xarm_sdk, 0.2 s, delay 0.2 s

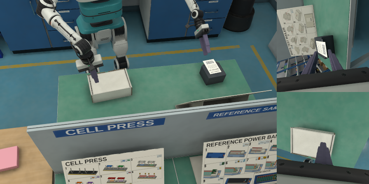R 614 -185 161, 1 14 -99, -9 -99 -14, 0. L 580 544 111, 88 -8 -47, -47 5 -88, 40. Base. Camera 1522 -310 1272, -55 23 -81, 35 94 3
right.set_servo_cartesian([614.0, -184.8, 161.2, -171.7, 0.0, -5.4])
right.set_gripper_position(0)
left.set_servo_cartesian([579.6, 543.9, 111.5, -118.3, 0.0, -95.5])
left.set_gripper_position(266)
base.move(0.0, 0.0, 0.0)

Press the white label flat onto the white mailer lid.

right.set_servo_cartesian([614.0, -184.9, 161.1, -171.7, 0.0, -5.4])
left.set_servo_cartesian([609.3, 543.3, 89.6, -110.7, 0.3, -94.8])
base.move(0.1, 0.1, 0.0)
